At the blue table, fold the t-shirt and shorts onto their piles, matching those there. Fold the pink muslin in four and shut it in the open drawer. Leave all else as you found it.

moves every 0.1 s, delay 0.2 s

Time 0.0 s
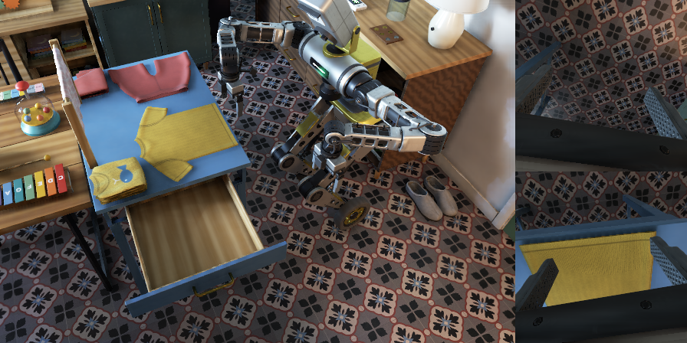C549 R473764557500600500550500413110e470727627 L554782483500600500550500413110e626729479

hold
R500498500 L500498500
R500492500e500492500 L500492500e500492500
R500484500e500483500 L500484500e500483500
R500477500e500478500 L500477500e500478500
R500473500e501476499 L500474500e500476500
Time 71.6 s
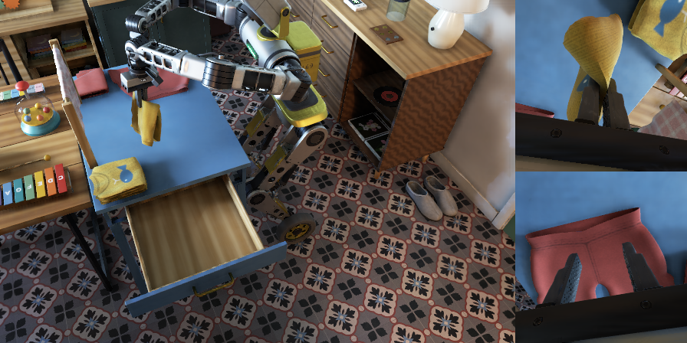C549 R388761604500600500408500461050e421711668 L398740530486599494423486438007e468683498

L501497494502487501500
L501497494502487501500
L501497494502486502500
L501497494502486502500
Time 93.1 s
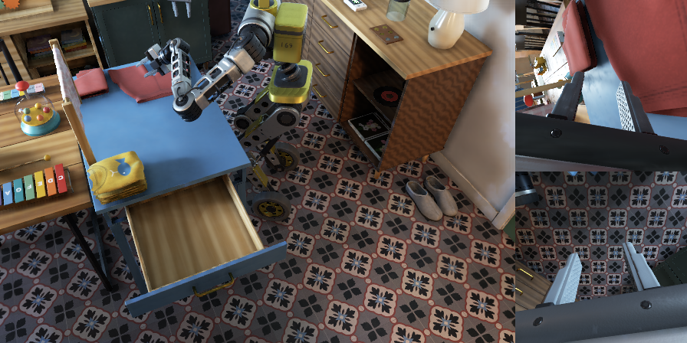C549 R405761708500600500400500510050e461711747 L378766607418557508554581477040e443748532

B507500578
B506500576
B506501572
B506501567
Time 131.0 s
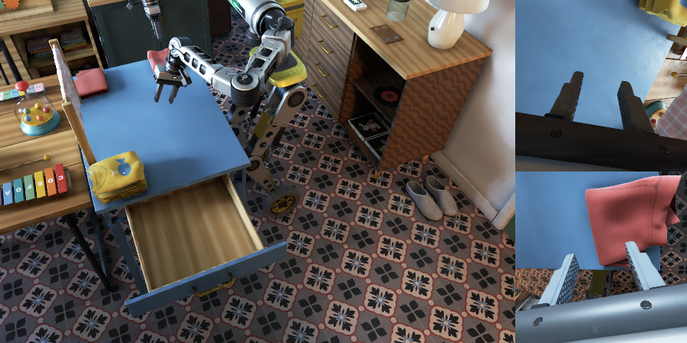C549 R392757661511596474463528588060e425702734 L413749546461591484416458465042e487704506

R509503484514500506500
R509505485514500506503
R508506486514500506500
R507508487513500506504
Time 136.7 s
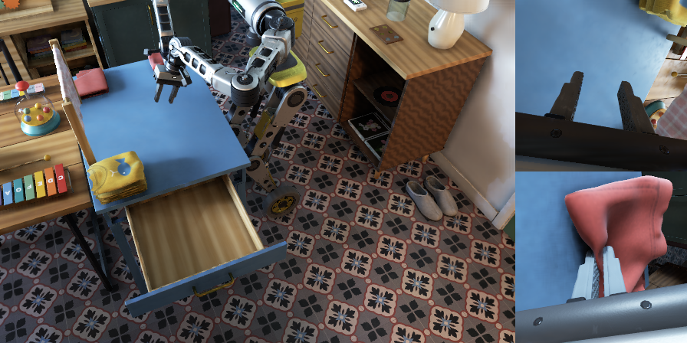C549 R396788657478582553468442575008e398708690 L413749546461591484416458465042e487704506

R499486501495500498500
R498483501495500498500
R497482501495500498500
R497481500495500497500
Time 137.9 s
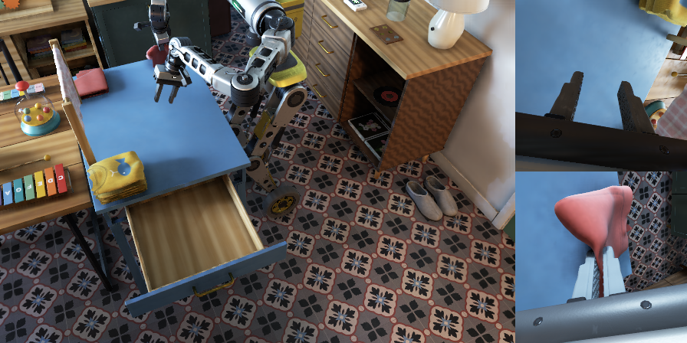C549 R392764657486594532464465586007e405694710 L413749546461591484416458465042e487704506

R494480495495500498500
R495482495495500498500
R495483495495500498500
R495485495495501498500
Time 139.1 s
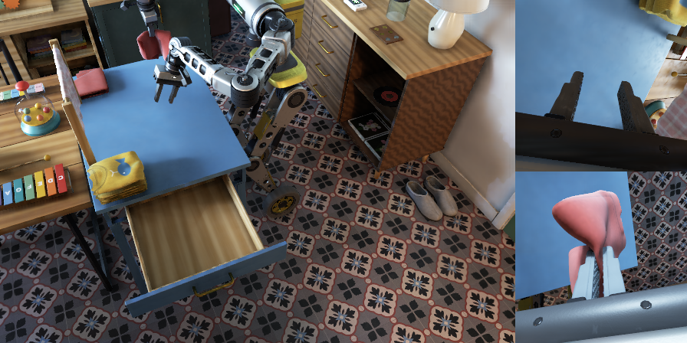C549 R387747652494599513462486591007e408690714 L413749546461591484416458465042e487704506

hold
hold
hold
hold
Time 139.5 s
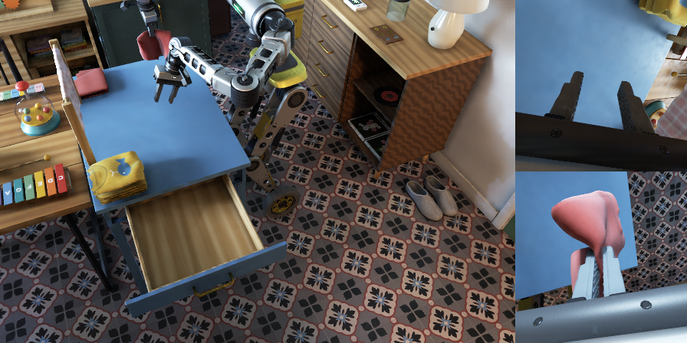C549 R387747652494599513462486591007e408690714 L413749546461591484416458465042e487704506

hold
hold
hold
hold
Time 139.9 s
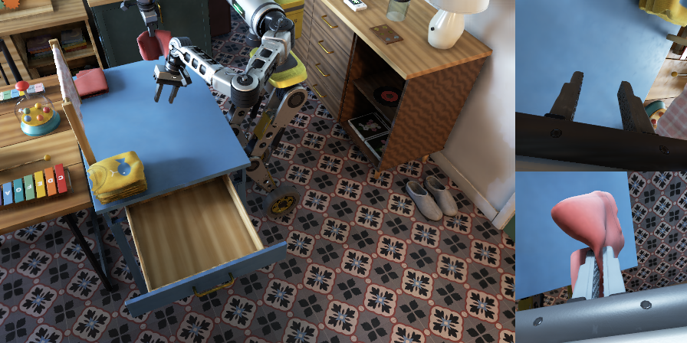C549 R387747652494599513462486591007e408690714 L413749546461591484416458465042e487704506

hold
hold
hold
hold
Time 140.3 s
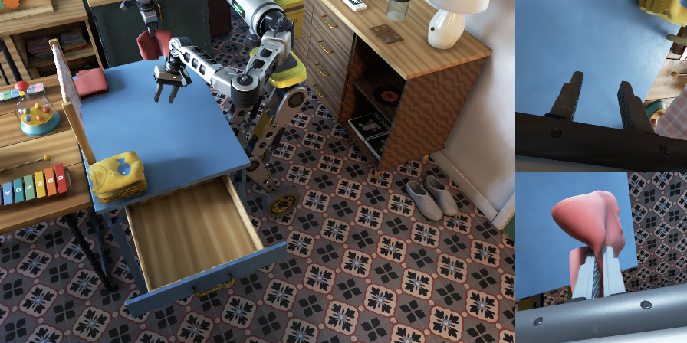C549 R387747652494599513462486591007e408690714 L413749546461591484416458465042e487704506

hold
hold
hold
hold
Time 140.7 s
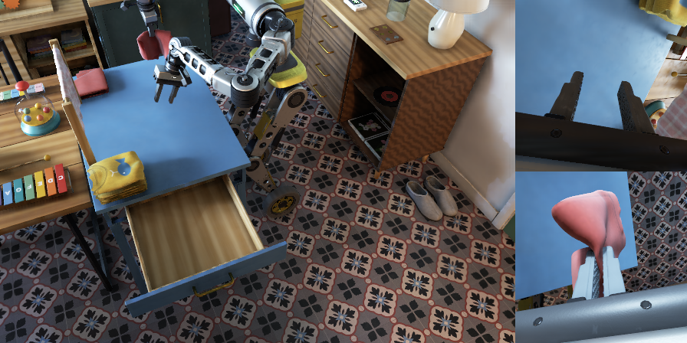C549 R387747652494599513462486591007e408690714 L413749546461591484416458465042e487704506

hold
hold
hold
hold
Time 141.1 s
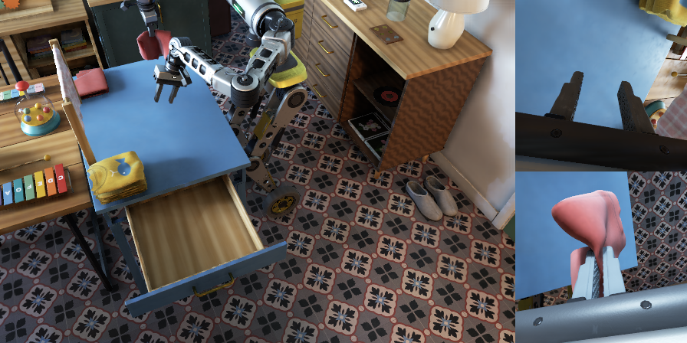C549 R387747652494599513462486591007e408690714 L413749546461591484416458465042e487704506

hold
hold
hold
hold
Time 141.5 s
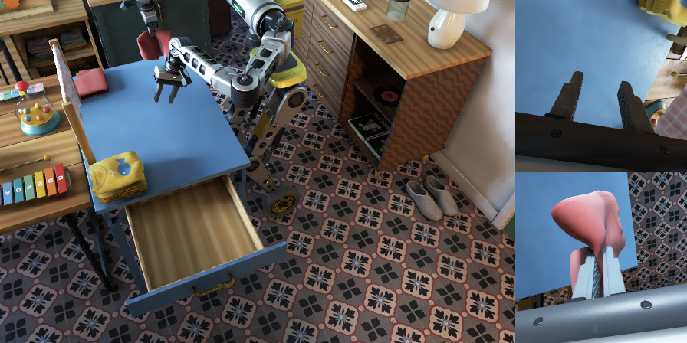C549 R387747652494599513462486591007e408690714 L413749546461591484416458465042e487704506

hold
hold
R497498499499497501500
R494497498498494502500
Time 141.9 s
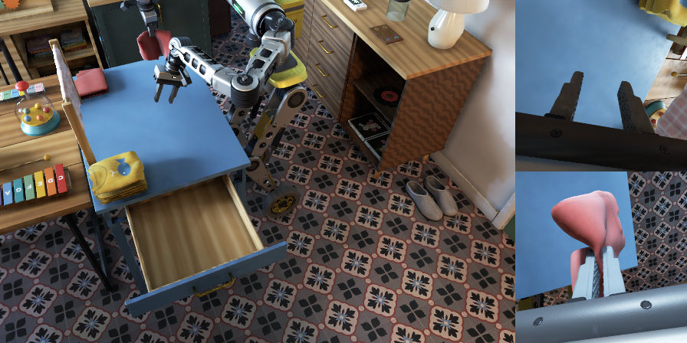C549 R387747652494599513462486591007e408690714 L413749546461591484416458465042e487704506

R493496497498493503500
R492495496498492503500
R490495496498491504500
R489496496498491504500
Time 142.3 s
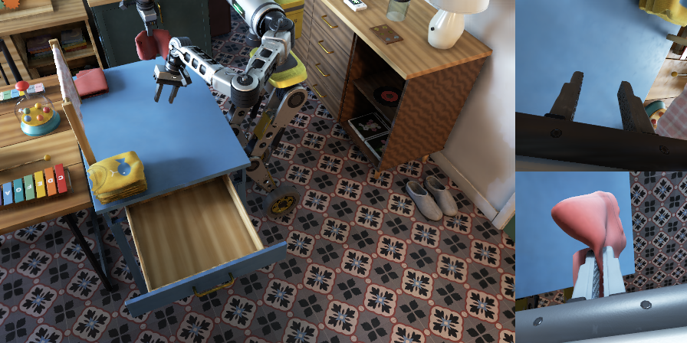C549 R384745651489599510453486587007e408690715 L413749546461591484416458465042e487704506

R488496495498490504500
R486495494499489505500
R485495493499488506500
R483495492498488506500
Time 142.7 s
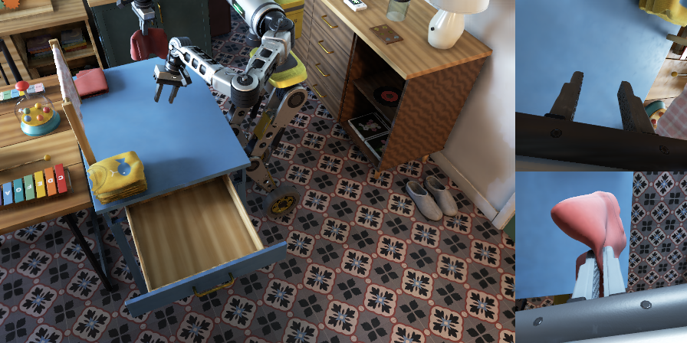C549 R378744649481598505441485579007e408690715 L413749546461591484416458465042e487704506

R482496492499488506500
R481497492499487507500
R479497491499486508500
R477497491500486508500
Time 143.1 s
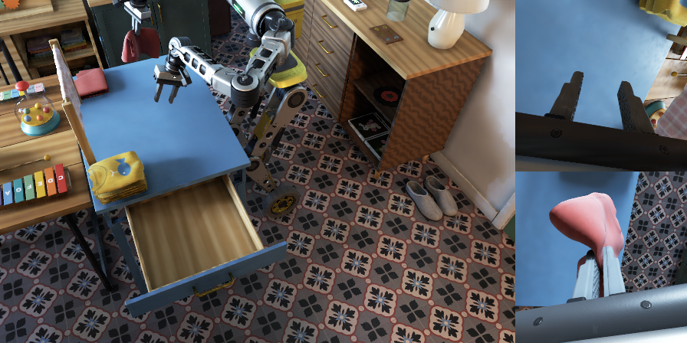C549 R370742645471596499429479567007e408690714 L413749546461591484416458465042e487704506

R476497490500486508500
R476497490500487508500e497499494
R475498489501487509500e497497494
R474498489502486510500
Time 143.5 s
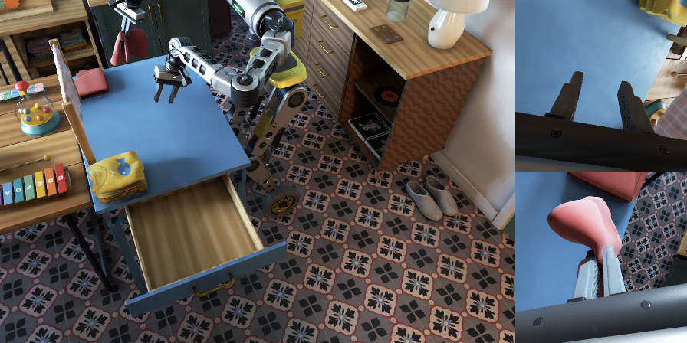C549 R361741641462592493420471553007e407690713 L413749546461591484416458465042e487704506

R473499489502486510500
R473500488502487509500
R473501488502487510500
R474501488502487510500
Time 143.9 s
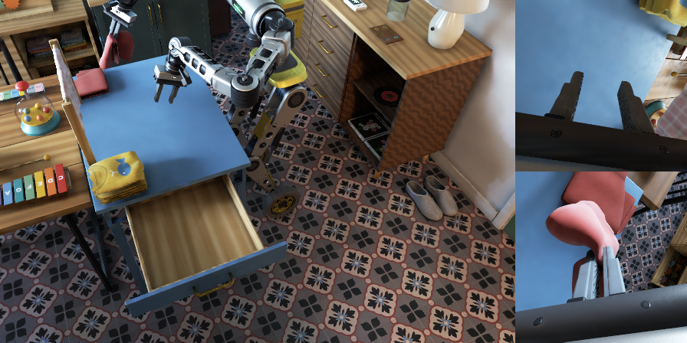C549 R349740636452586487416458535007e405690710 L413749546461591484416458465042e487704506

R474501489503488510500
R474501489503489511500
R475502489503489511500
R475502489504489510500
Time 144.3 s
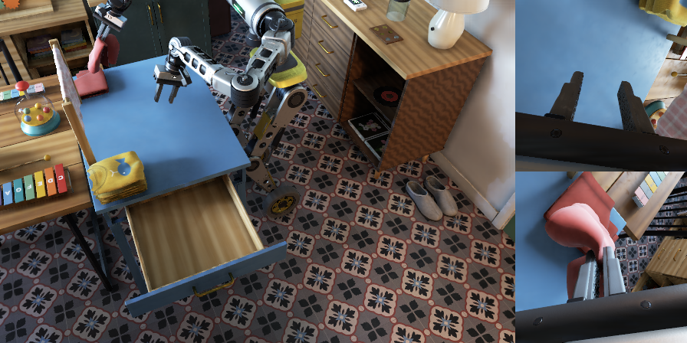C549 R336741631441578480419443515007e403692705 L413749546461591484416458465042e487704506

R476503489504490510500
R478503490504491510500
R480503492504492509500e496501489
R481503492504492509500
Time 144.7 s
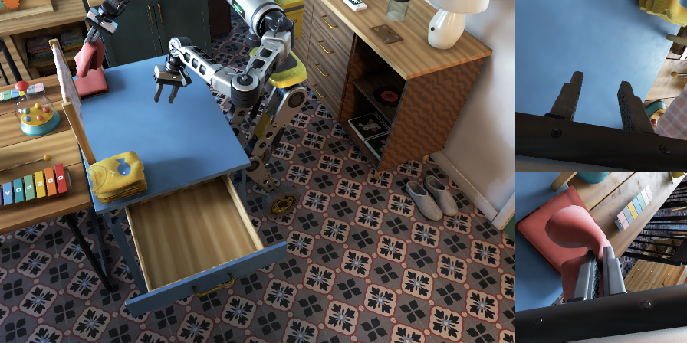C549 R325742626434570475428431499007e400695700 L413749546461591484416458465042e487704506

R481502492503492509500
R483503492503493508500
R485503494503494507500
R486503494504495507500
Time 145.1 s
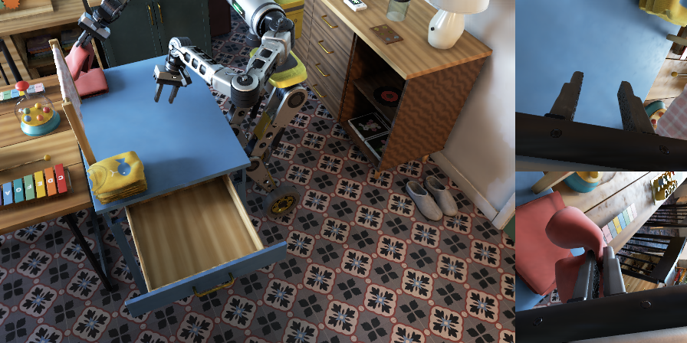C549 R317744623428563470438423487007e399696696 L413749546461591484416458465042e487704506

R487503495503496507500
R490503495503496506500
R495501498
R499499499500499501500
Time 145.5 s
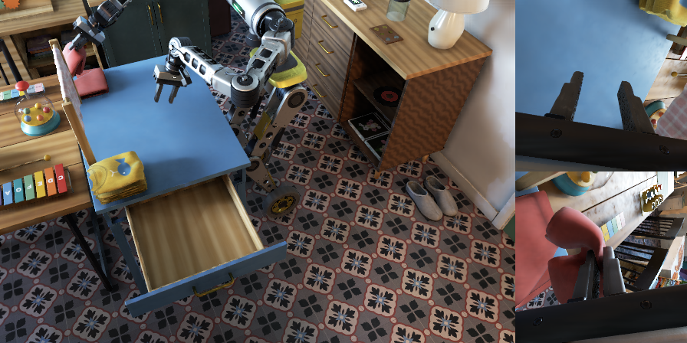C549 R311745620425558468446418478007e398698692 L413749546461591484416458465042e487704506

hold
hold
R500500500
hold
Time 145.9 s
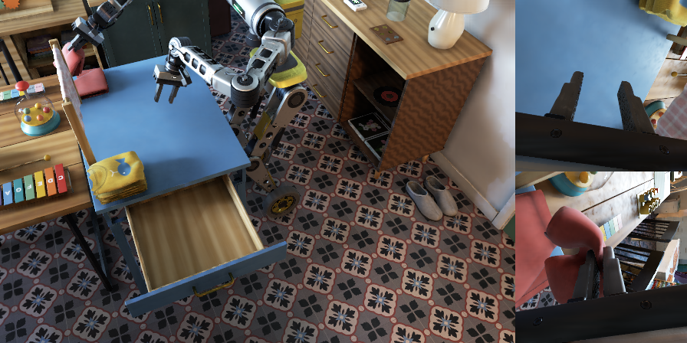C549 R311745620425557468447418478007e398698692 L413749546461591484416458465042e487704506

hold
hold
hold
hold
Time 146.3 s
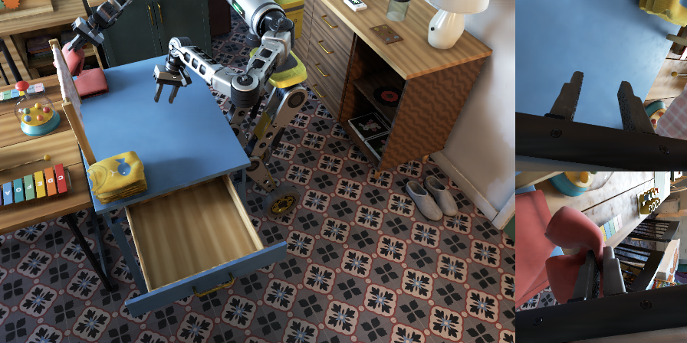C549 R311745620425557468447418478007e398698691 L413749546461591484416458465042e487704506

hold
hold
hold
hold
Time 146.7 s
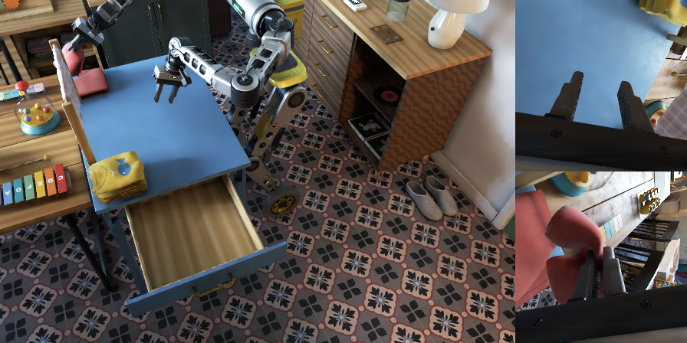C549 R311745620425557468447418478007e398698691 L413749546461591484416458465042e487704506

hold
hold
R496502498500500501500
R492504497
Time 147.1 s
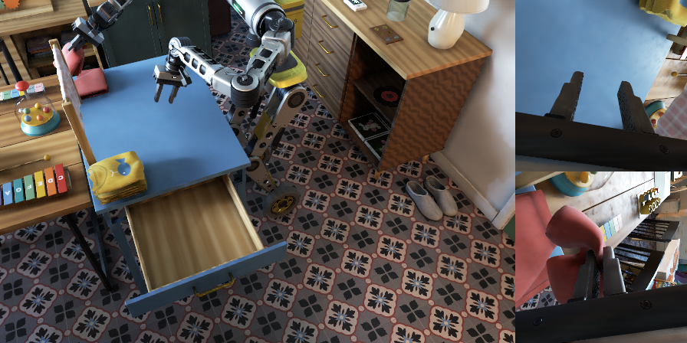C549 R311745620425557468447418478007e398698691 L413749546461591484416458465042e487704506

R490508495500500501500
R489510496500500502500
R491513496
R493516497
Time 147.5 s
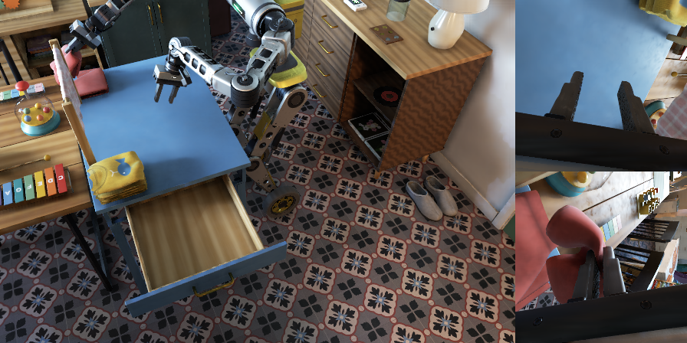C549 R307749618424556468448417478007e397701687 L413749546461591484416458465042e487704506

R495517498499500501500
R497516499
R499513500500500501500
R501511500
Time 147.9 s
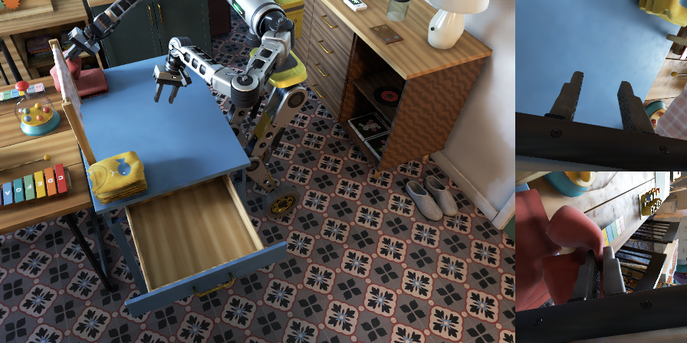C549 R304756617423555467449417479007e397705683 L413749546461591484416458465042e487704506

R505507501
R509505503
R511505505
R513506506
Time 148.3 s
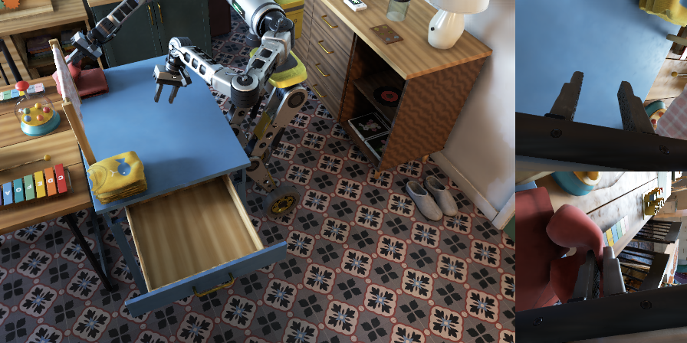C549 R306759618423555468449416479007e397707683 L413749546461591484416458465042e487704506

R515508506
R517510506500500499500e503500514
R516510506
R515510506
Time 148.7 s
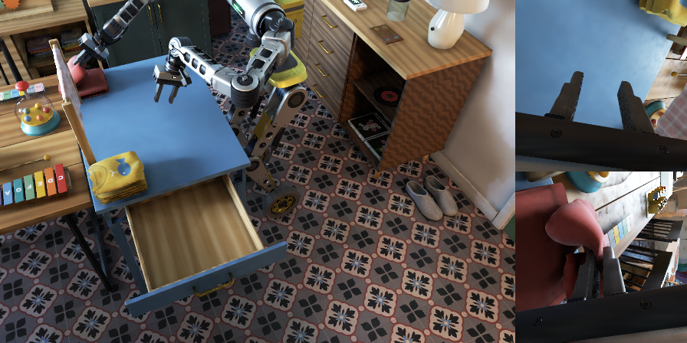C549 R313763620423555468449417479007e398709691 L413749546461591484416458465042e487704506

R515512505501499499500
R512511505
R510510504501500499500
R508508503
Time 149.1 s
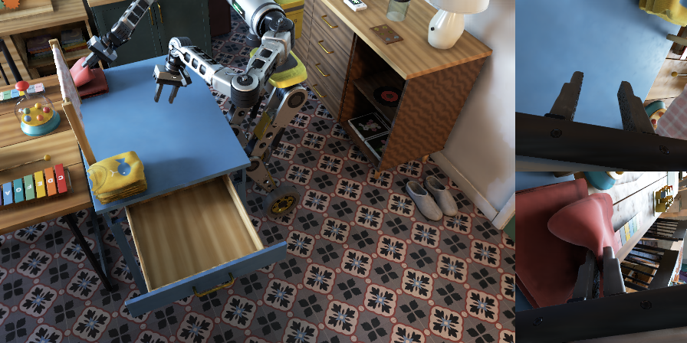C549 R319768623424556467448417478007e400710696 L413749546461591484416458465042e487704506

R505504501
hold
R500500500
hold
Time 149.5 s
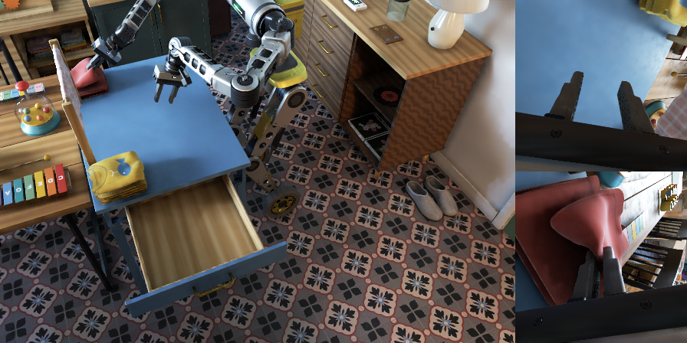C549 R321770624424557468448418478007e400711697 L413749546461591484416458465042e487704506

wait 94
R503502500
R505504500
R507505501
R508506501500500499500
R509508501
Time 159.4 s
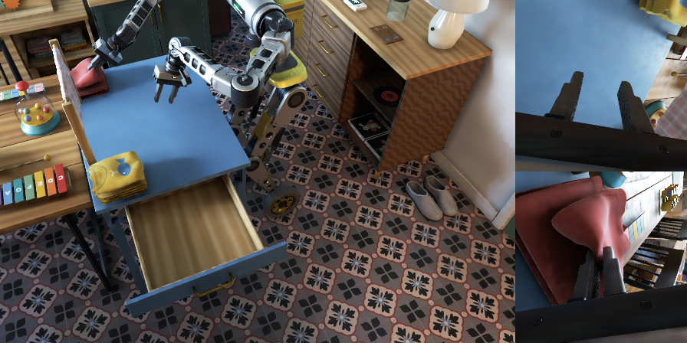C549 R323771623424557468448418478007e401712697 L413749546461591484416458465042e487704506

R509509501
R507510501
R505510500
R504509499501500500500
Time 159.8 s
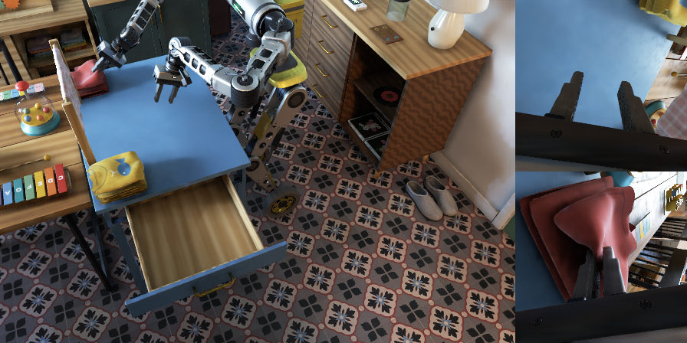C549 R327775624425558468447418478007e401715699 L413749546461591484416458465042e487704506

R503506500
R502504500
R501502500500500499500
R500500500
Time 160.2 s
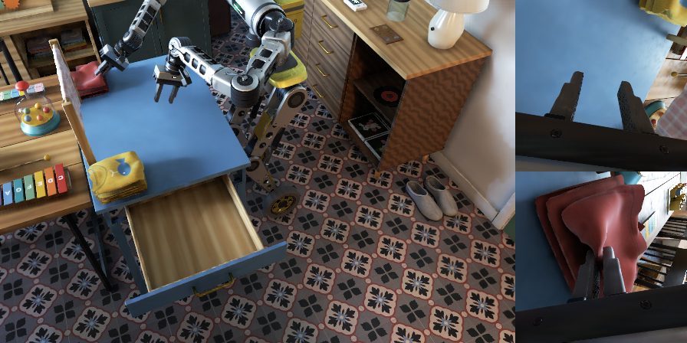C549 R328778624425558469447419477007e402716698 L413749546461591484416458465042e487704506

hold
hold
R499498500500500500511
R499496500500500500515
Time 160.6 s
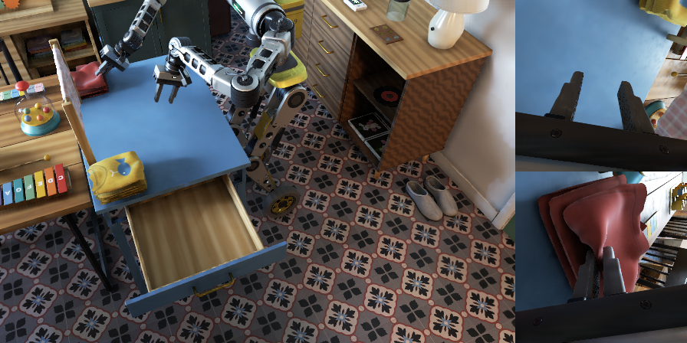C549 R328778624425559469446419477007e402716698 L413749546461591484416458465042e487704506

R503496501
R508496503500500500504
R510496504
R510497505
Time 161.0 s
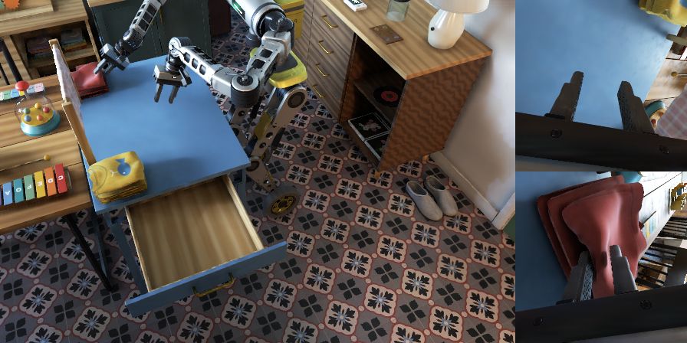C549 R330777624425559469446419478026e402715700 L413749546461591484416458465042e487704506

R512498505501500498500
R514498506502500497500
R514497506502500496500
R514497506502500496503e501489507
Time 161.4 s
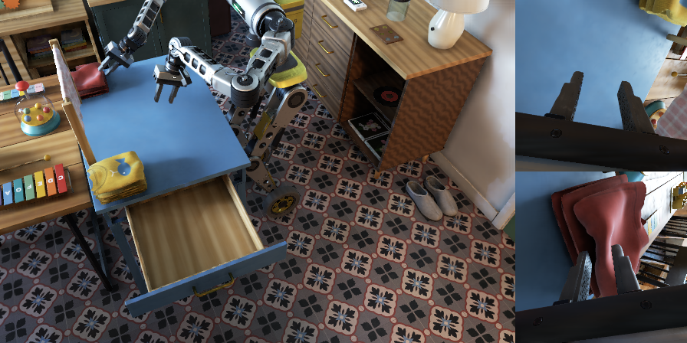C549 R335776627427561470444421476026e403714704 L413749546461591484416458465042e487704506

R514497506502500496500e501490506
R513497506502500495503
R512490505502500494500
R511482503503500492504
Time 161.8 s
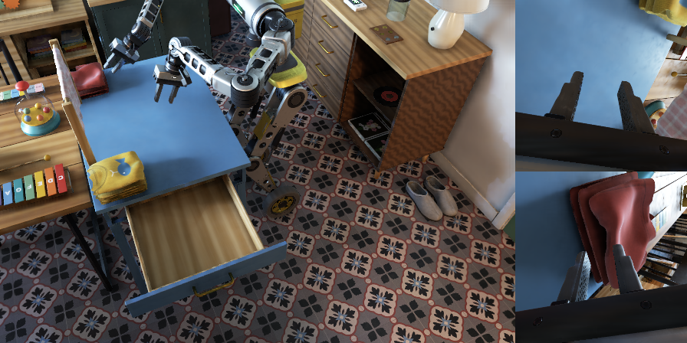C549 R341774629430566471440425474032e404711706 L413749546461591484416458465042e487704506

R511478502504500491500
R511480502504500492500
R507488501
R502496500
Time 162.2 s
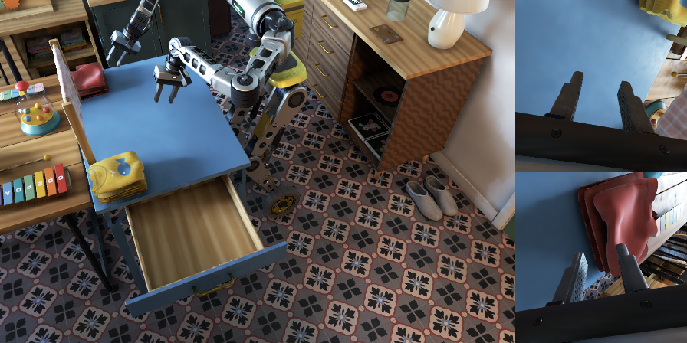C549 R346766631439576475430434471036e404703709 L413749546461591484416458465042e487704506

hold
hold
hold
R503488497 L496493499499500501500
R507477494 L492486497499500502500
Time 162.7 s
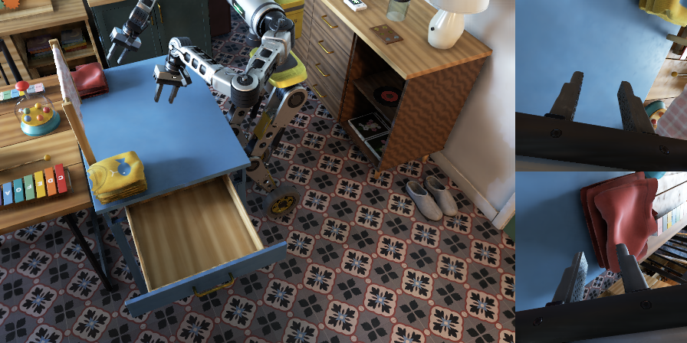C549 R347764631440576475430435471036e404703709 L413749546461591484416458465042e487704506

R509470492 L490483496499500502500
R508469491499500501503 L489482496499500502500
R507467489e499485497 L487480495499500503500
R507466488 L485479494499500503500
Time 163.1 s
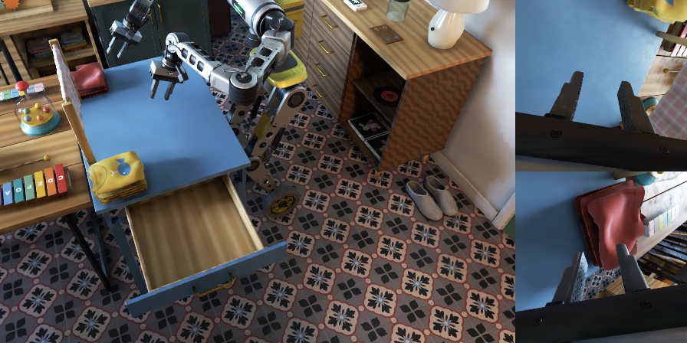C549 R350754628440576475430435471036e404700709 L409743545459589482418455465042e485702506

R506465485500500501500 L483478494499500504500
R504465484 L482478494498500504500
R503466482500500501500 L481478493498500504500
R500467481499500502500 L480479492498500504500
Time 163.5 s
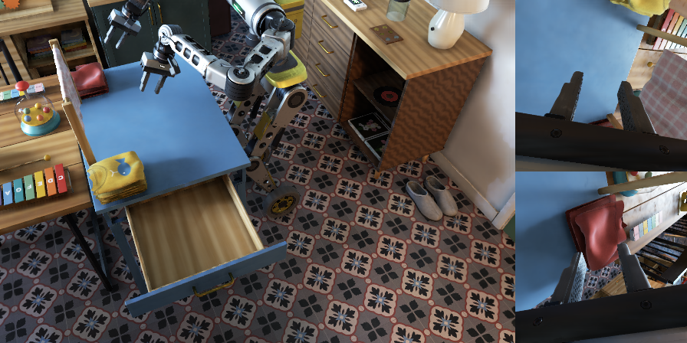C549 R353737621439575474431433471039e403692706 L401732542454586481420450466042e482698508

R498469479 L479480491498500504500
R496471479499500501503 L478480491498500504500
R493473478499500502500 L476482490498500505500
R491477477e496487476 L475483490498500505500
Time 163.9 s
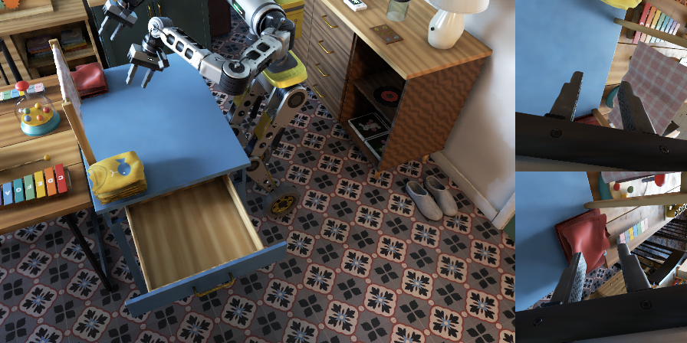C549 R352723612437573473433432472039e401687698 L392723538449583478423444468042e478695511

R489480477500500502500e497488476 L475485490498500505500
R487483478499500502500e497492476 L475487489498500505500
R485486478499500502500e498494477 L474489489498500505500
R484490479 L474491490498500505500
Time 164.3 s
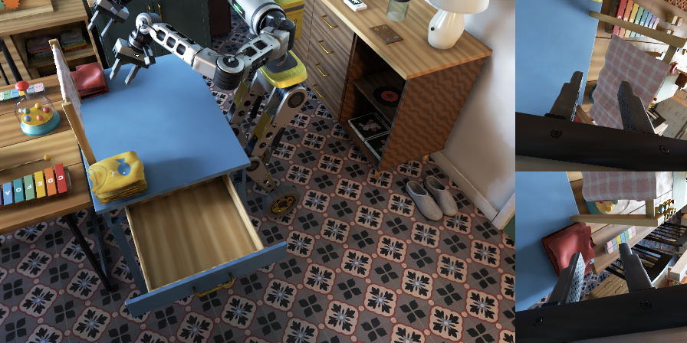C549 R348715603435571473434430472042e399683690 L382717535444579476427439469042e474693513

R483493480499500502500 L475493489498500504500
R482495481499500502503 L475494489498500504500
R482498483 L475496490498500504500e489496510
R482500485499500501500 L476498490498500504500
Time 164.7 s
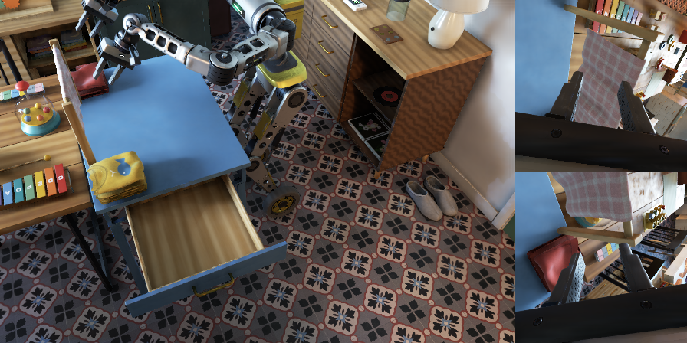C549 R339710593434569472436428473045e398681677 L369713529438574474432433471042e468692518

R482501486499499502500 L478499490499500504500
R482503488 L479501491499500504500
R483504490499500502500 L480501492499500503500
R485504491 L482501492499500503500
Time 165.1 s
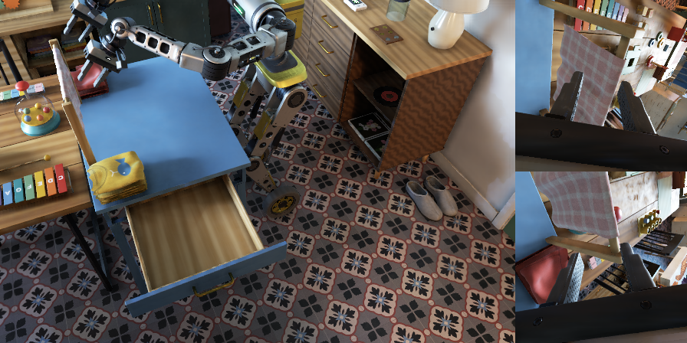C549 R331711587433568472437427473045e398682668 L359712525434570473435429473042e463692523

R487505493 L484501493498500503500
R489505494 L487502494
R493502496 L492502497500500501500
R498500499 L497500500500500501500
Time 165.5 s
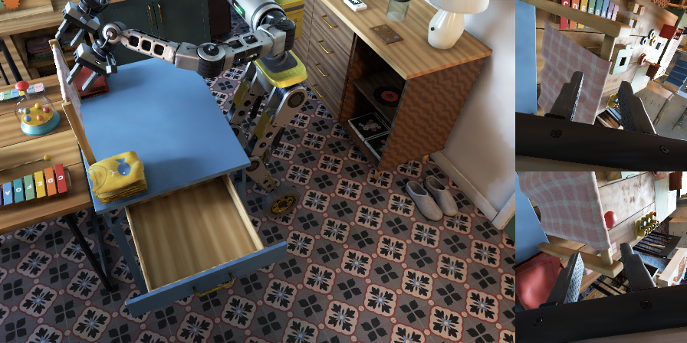C549 R325713584432567471438426474045e398685662 L352713522432568471438426474042e459692528

R500500500500500501500
R500500501
hold
R500500500 L500501499500500500504
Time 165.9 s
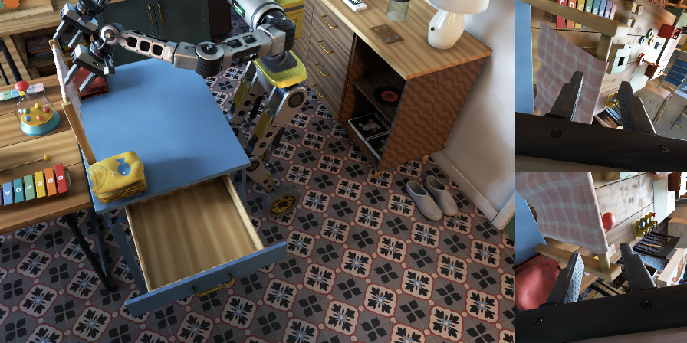C549 R325713583431567471439425474045e399685661 L351713522432567471438426474042e458692528

R498503499 L499503499
R497506498500500500503 L497507499
R495509498 L495509499
R494510498500500500505 L494510498500500500504
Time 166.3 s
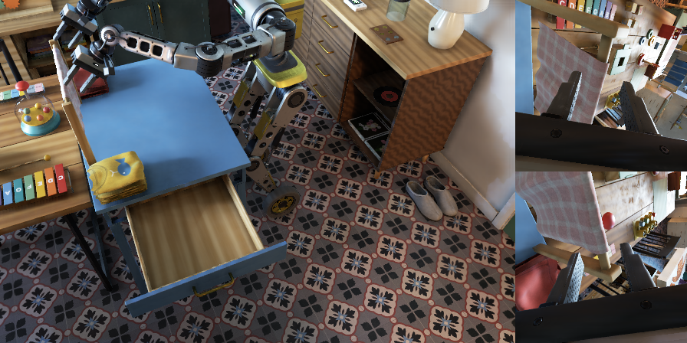C549 R324714583431567471439425474045e398686661 L350715521432567471438426474046e458693529

R493512497 L494511497
R493512496 L493512497
R492512496 L492512497
R491511497500500500504 L492512497500500500504
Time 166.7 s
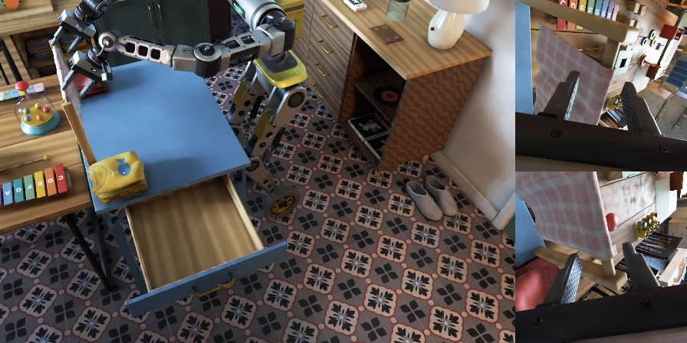C549 R321719582431567471439425474050e399688658 L347719520432567471438426474050e456695531

R492510497 L492511497
R493509497 L492509497
R494508497 L494507497
R495506498 L495506497
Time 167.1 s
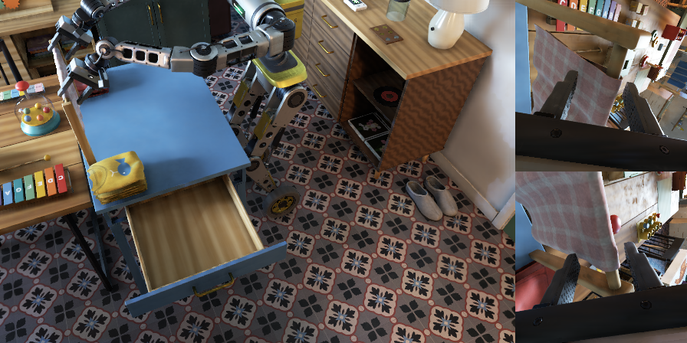C549 R318723581431567471439426474054e399691654 L344724519432567471438426474054e454697535

R497503498 L497504499
R499501499500500500503
R500500500500500500503
hold
